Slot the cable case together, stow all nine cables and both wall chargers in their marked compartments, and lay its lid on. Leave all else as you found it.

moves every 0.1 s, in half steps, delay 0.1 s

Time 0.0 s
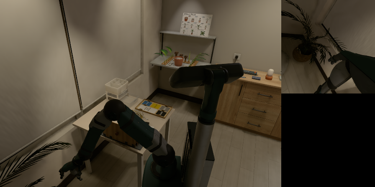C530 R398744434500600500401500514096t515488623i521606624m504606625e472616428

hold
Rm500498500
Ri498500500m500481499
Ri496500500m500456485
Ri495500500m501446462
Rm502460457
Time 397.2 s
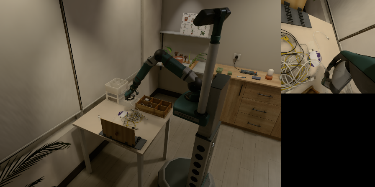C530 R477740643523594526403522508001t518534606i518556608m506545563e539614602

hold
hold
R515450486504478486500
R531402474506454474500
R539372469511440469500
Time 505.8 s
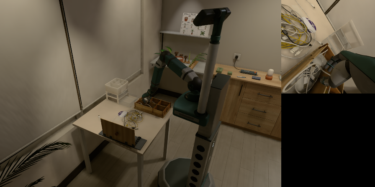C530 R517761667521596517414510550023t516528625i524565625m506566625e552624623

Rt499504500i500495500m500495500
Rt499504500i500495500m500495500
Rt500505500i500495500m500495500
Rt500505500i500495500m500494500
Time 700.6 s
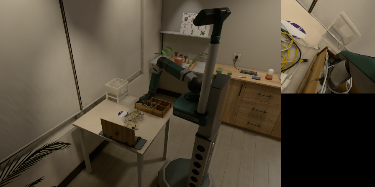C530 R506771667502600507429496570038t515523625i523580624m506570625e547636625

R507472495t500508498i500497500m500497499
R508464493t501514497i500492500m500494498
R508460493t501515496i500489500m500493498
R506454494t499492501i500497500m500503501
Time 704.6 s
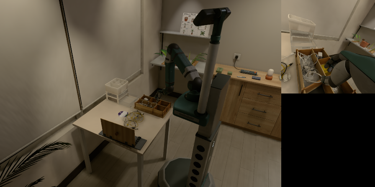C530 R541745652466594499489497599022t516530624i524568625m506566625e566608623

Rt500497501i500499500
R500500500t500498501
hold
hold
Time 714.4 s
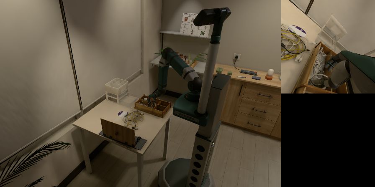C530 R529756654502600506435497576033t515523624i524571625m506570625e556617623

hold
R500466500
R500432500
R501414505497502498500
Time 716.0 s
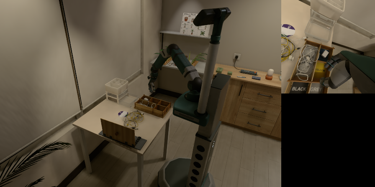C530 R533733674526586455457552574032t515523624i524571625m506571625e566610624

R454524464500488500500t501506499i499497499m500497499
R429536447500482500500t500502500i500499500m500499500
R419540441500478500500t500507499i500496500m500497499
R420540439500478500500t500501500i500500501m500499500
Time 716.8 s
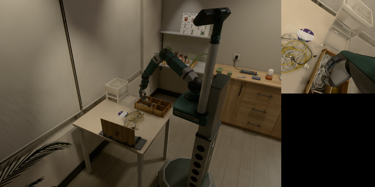C530 R507746654536586463440551562021t515530624i523566624m506567625e546620617

R421540440500480500500
R439532453500484500500
R468516475
hold
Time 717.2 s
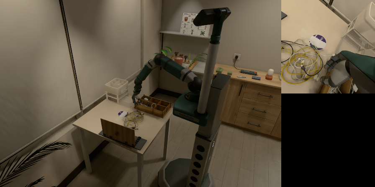C530 R493753644541585467434552553026t515527624i524567626m506567625e539627612

hold
R500500500
R492498482502496501500
R481496449502488501500
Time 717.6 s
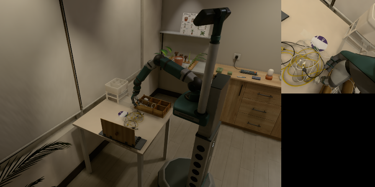C530 R493754644540586468433552554026t515527625i524567626m506567625e538626611

R471494423500484500500
R467494414500482500500
R467492414500480500500
R469492415500480500500
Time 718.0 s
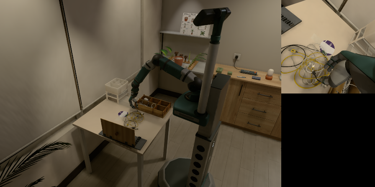C530 R488753631543586472428551547026t515527625i524567626m506567625e535624605

R475494432500486500500
R486498464
R497500489498498499500
hold
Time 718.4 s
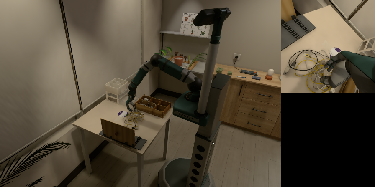C530 R483752618545586477424551539026t515527625i524567626m506567625e532622597

R500500500500500500500
R500502496497520498500t500504499i499498499m500498499
R505508491490556490500t500509498i499496499m500496499
R510512487487584483500t500504500i500498500m500498500
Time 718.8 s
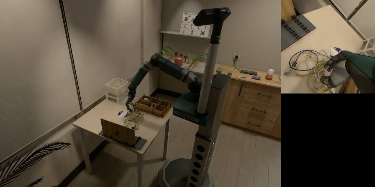C530 R484752617544585471429553545022t515529624i524566625m506566625e531623598

R512512484488594481500t501506498i500497499m500497499
R514512480491596479500t500496501i500502501m500501501
R513512478495596476500i500501501m500501501
R513512478499594474500
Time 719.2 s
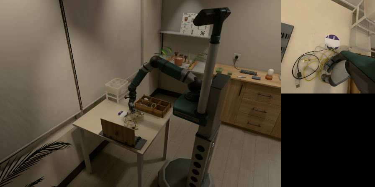C530 R485754612525576440478565573018t516532623i524565625m506564625e530626598

R512512475503594471500
R514510471506594469500
R514510469512592468500
R512510468516590465500
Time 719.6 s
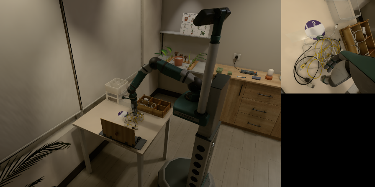C530 R487756607497576435541560568021t515529624i524565626m506565626e528628596

R510510467521588464500
R508510466527586462500
R507510465530584460500
R507516465535580460500
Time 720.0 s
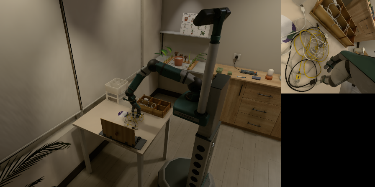C530 R489759601483586452583539540021t515529624i524565626m506565626e526631592

R505528464539576460500
R504542470534558469500
R501554482519530483500
R499550495506508494500
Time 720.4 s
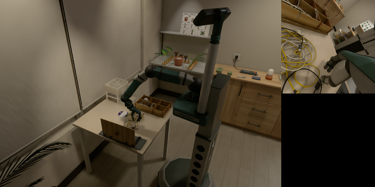C530 R490764595491598483600509497021t515529624i524565626m506565626e521641585

R500526500
hold
hold
R499500502
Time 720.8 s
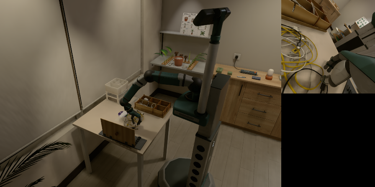C530 R490771594493599486600506494021t515529624i524565626m506565626e519648585

hold
hold
R499514497
R500530493
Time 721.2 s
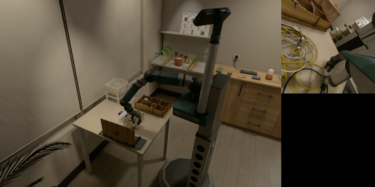C530 R490771594493599486600507494021t515529624i524565626m506565626e519649585

R500534493500498500500
R499528495
R499516497
Ri500499500
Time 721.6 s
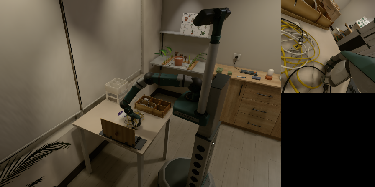C530 R490776593493599486600506495021t515529624i524565625m506565626e519654584

hold
hold
Rt500505500i500501500m500494500
hold
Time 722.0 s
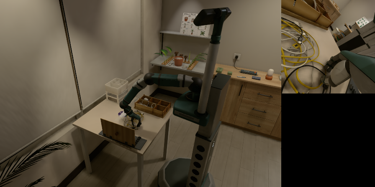C530 R490776593494599486600506495021t515529624i524564625m506565626e519654583

Rt500505500m500494500
Rt500504500i500502501m500494500
Rt500504500m500494500
Rt500504500m500494499
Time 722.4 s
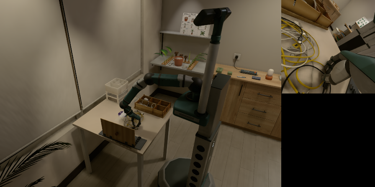C530 R490776592494599486600506495010t515535624i524564624m506557626e519654583

Rt500504500m500493499
Rt500505500m500494499
Rt500505500m500494500
Rt500506500
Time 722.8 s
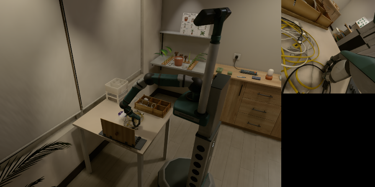C530 R490776592494599486600506495004t515539625i524564625m507551626e519654583

Rt500507499m500497499
Rt500507499i500503501
Rt500506497i499500500m499495497
Rt501512495i499497500m498491496
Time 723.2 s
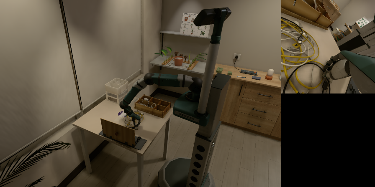C530 R490776592493599486600506495001t515541626i524564625m507550627e519654583

Rt501517493i499494499m498489495
Rt502518493m499489495
hold
hold
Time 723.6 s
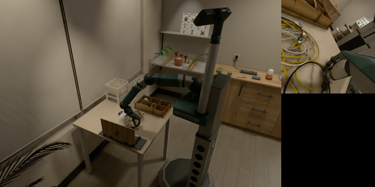C530 R490776592494599486600506495000t516546624i523561624m506548626e519654583

hold
hold
hold
R498512503
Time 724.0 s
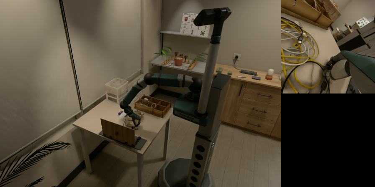C530 R490776593493599486600506495000t518546624i523561624m508548626e519654583

R498510503
R498506503
R498500503
R499490502
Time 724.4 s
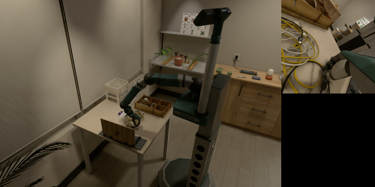C530 R490776593493599486600506495000t518546624i523560624m508548626e519653584

R500480500
R500468500
R500462500
R500474500
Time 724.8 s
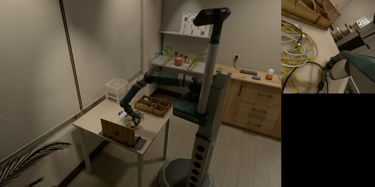C530 R490772593492599486600507495000t518547623i523559624m508548626e519650584

hold
hold
hold
R500476500
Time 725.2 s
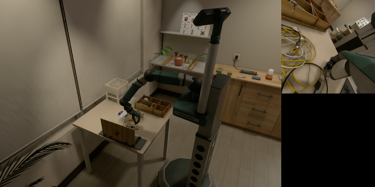C530 R489769593493599486600507495000t518547623i523559624m508548626e519646584

R500452500
R500438500
R502444501
R500464500
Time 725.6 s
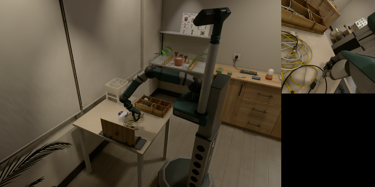C530 R490758593492599486600507495000t518547623i523559624m508548626e521637583

R500486500
hold
hold
hold
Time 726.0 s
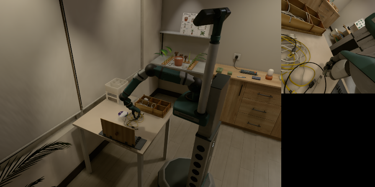C530 R489757593493599486600507495000t518547623i523559624m508548626e521635583

hold
R499494502498498503500
R496462511492484521500
R492426521489468540500
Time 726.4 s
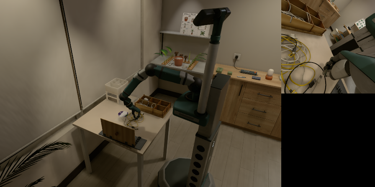C530 R489754594488598483599512499000t518547623i523559624m508548626e523631584

R492406525490458550500
R492404525493452552500
R490404524496446546500
R489402523499438541500
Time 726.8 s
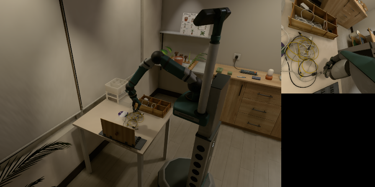C530 R486737598465589471587542524000t519549622i523560624m507544625e532611585

R490402524500430535500
R490400524502420529500m499499497
R491400523502410520500
R491400520504404514500
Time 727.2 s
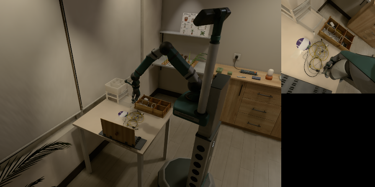C530 R484713603468580449545560566000t518550622i523561624m506545623e549592584

R492404518504400509500t498501499i500501500m499501500
R491406516504398505500t497496501i500503501m500503501
R493412512503398502500
R494416510503398499500
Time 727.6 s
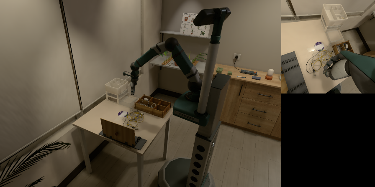C530 R484696606500581441495559581000t518549622i523563625m506547623e555587583

R496418507504398498500
R497418505504398498500
R498420503504398498500
R501422503504398498500
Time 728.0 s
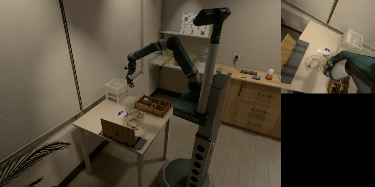C530 R485677608542582462438557553000t518549622i523564625m506547623e558585581

R503422502504398498500t498498501m500502501
R508422502504398498500
R511422502504398498500
R513424501502398497500m500502501
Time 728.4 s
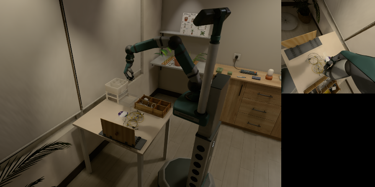C530 R487661610557582502418557500000t518549622i523564625m506547624e561582579

R516424500502398497500
R521424500504400498500
R524422502504400498500
R526422503504398498500
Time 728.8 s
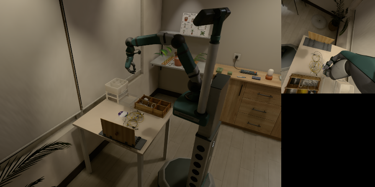C530 R489647611545581537434558453000t518549622i523564625m506548624e564580576

R526422506502398497500
R528422507502398497500
R530420508504398498500
R532420509504400498500
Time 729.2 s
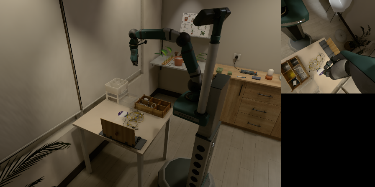C530 R494628614503579561489561421000t518549622i523564625m506548624e575575572

R532418512504400498500
R532418516504398498500m500502501
R531414518504398498500
R529420517502406497500
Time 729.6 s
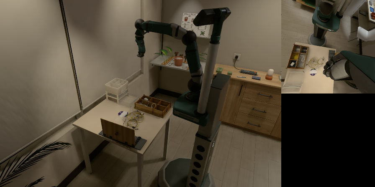C530 R499611616462578550544563436000t518549622i523564625m506548624e583573570

R519448511501440498500
hold
R499498502500496500500
R499502502
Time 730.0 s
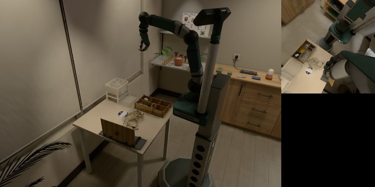C530 R501604616451578539560563451000t518549622i523564625m506548624e584572570

hold
R499508502500506500500t498497500
R493550500499528502500t498492501i500501500m500506502
R487596499499554502500t498484502i500502500m500513502
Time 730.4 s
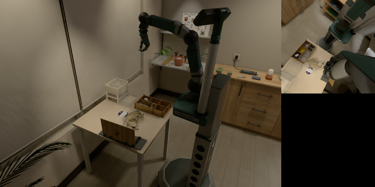C530 R501608617453578542556563447000t518548622i523564625m506549624e584572570

R482622499499568502500t498479502i500503500m500514501
R479624500498570503500t499484501m500514500
R479626500498570503500t499491500m501509500
R481624501498570503500t499497500m501505500
